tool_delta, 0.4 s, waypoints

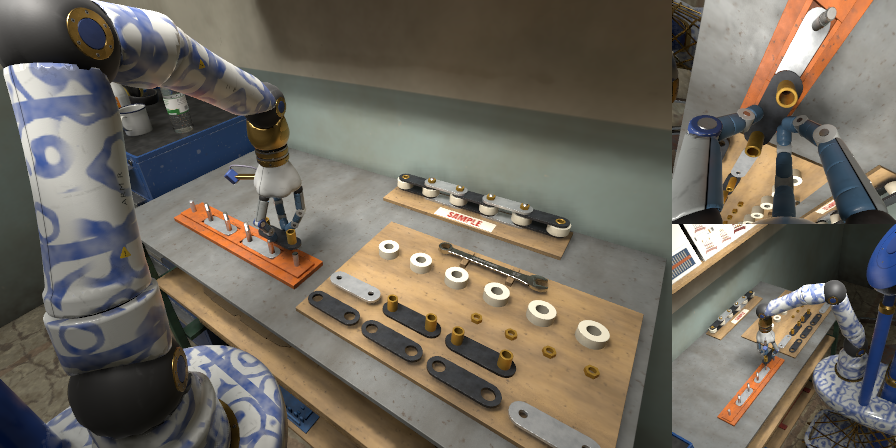R -136 449 637, 0 100 0, 62 0 78, 15, tips 0 -35 146, 5 3 146, -5 3 146. Base. Camera 542, -4 58 82, 100 7 0

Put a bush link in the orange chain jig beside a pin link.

R500503508499499501515t500529487i468481468m532481468 B500500500
